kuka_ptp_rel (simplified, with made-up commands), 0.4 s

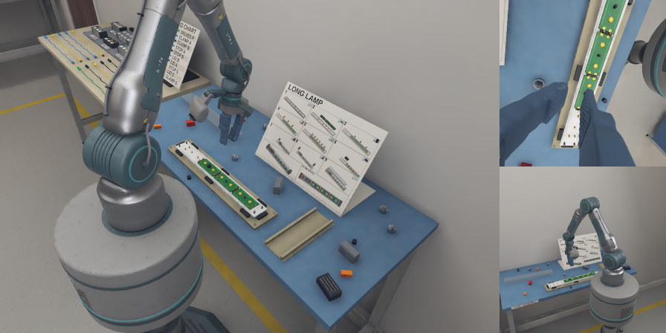R joints -17 31 118 6 43 -75, 428 135 147, -22 1 -98, -97 6 22, 23. Torso joints 290. Base. Camera -191 -643 853, 53 56 -64, 73 -68 1

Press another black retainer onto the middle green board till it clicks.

PTP_REL {A1 -0.02, A2 0.49, A3 0.16, A4 0.07, A5 -0.65, A6 -0.08}
SET_torso({t1 -38.4})
